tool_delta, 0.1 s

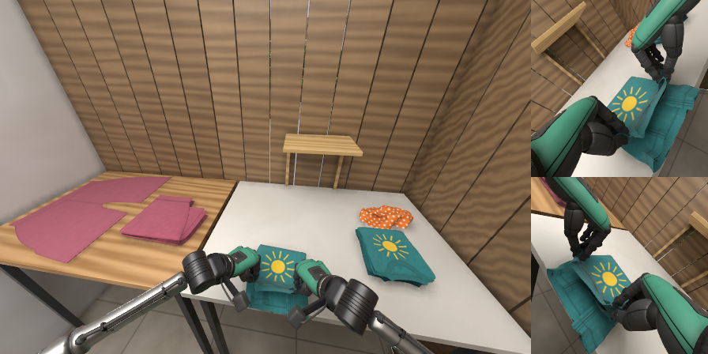R 96 525 275, -7 99 14, -29 -15 94, 0, tips 16 42 125, 23 54 127, 2 48 126, -13 47 122, -28 49 109. L -43 528 309, 11 99 11, -63 15 -76, 0, tips 14 -39 125, 22 -52 126, 1 -50 126, -13 -47 122, -27 -49 109. Base. Camera 1393, 0 50 86, 100 1 0

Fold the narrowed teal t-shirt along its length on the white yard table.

R499507487502501499500t505539478i496475488m504488493l500500500 L498494487498501500500t507459477i496525488m504512493l500500500
